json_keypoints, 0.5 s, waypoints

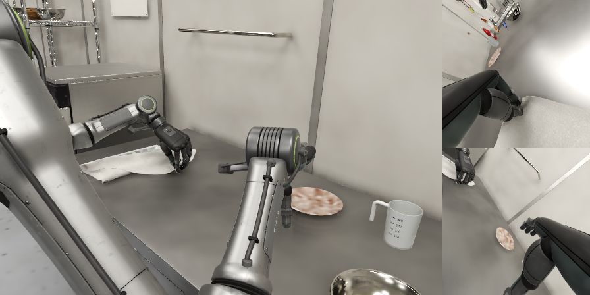R 598 -345 182, 42 0 -91, 77 53 36, 114, tips 18 -34 136, 25 145 134, 5 144 136, -15 145 131, -34 139 110. L 713 227 19, 24 1 -97, -17 98 -4, 0, tips 17 -47 149, 25 -62 150, 5 -59 150, -15 -57 145, -33 -60 129. Camera 16 -733 530, 65 68 -34, 73 -68 2
{"right": {"points": [547.0, -345.4, 290.4, 546.2, -381.1, 157.7, 649.0, -309.3, 205.6], "thumb": [17.7, -33.5, 135.5], "index": [25.1, 144.6, 134.5], "middle": [4.8, 144.4, 135.7], "ring": [-15.0, 145.2, 131.0], "little": [-33.9, 138.8, 110.3]}, "left": {"points": [684.1, 225.9, 135.7, 711.8, 236.5, 19.0, 715.2, 216.8, 19.7], "thumb": [17.2, -46.7, 149.3], "index": [24.5, -61.9, 150.0], "middle": [4.7, -58.6, 150.1], "ring": [-15.1, -57.5, 144.9], "little": [-33.3, -60.1, 129.5]}}

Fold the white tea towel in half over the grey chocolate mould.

{"right": {"points": [547.7, -345.1, 290.1, 546.9, -380.8, 157.3, 649.7, -309.1, 205.2], "thumb": [17.8, -33.7, 135.4], "index": [25.0, 144.7, 134.4], "ring": [-14.9, 145.5, 130.9], "little": [-34.5, 141.3, 107.7]}, "left": {"points": [686.5, 231.9, 141.6, 713.8, 242.9, 24.9, 717.3, 223.3, 25.6], "thumb": [19.7, -71.9, 139.8], "index": [23.5, -48.5, 145.2], "middle": [5.5, -52.3, 146.8], "ring": [-15.1, -57.7, 144.9], "little": [-33.1, -60.5, 129.5]}}
